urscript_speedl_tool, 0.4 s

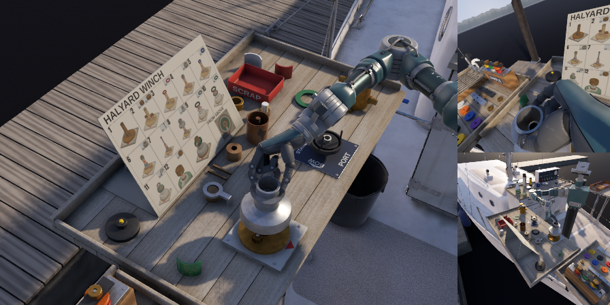R 98 907 803, -17 58 -79, -98 -1 20, 31, tips 17 15 125, 17 77 125, 7 45 63, -10 43 55, -22 42 51. Base. Camera 1094, 1 71 71, 100 -1 0

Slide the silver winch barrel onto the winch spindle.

speedl(in_tool([-0.030, -0.001, 0.021, 0.00, 0.00, 0.00]), a=5)
rq_move(213)
set_thumb([0.000, 0.000, 0.000])
set_index([0.000, 0.000, 0.000])
set_middle([0.000, 0.000, 0.000])
set_ring([0.000, 0.000, 0.000])
set_little([0.000, 0.000, 0.000])
set_base([0.000, 0.000, 0.000])
